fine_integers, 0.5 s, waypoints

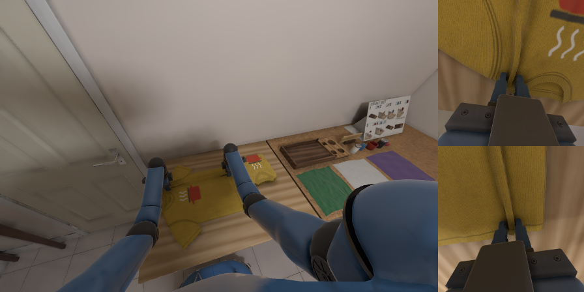R 606 -216 15, 0 0 -100, 100 0 0, 20. L 606 165 14, 0 0 -100, -100 1 0, 21. Base. Camera 107 -21 819, 67 -18 -72, -26 -97 0
60561,-21588,1475,22217,22199,-7,1959,60581,16502,1445,22127,-22300,37,2053,0,0,0

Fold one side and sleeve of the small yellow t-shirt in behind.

60591,-21601,1243,22218,22203,-14,1458,60611,16517,1199,22096,-22269,-81,1453,-7,3,-1
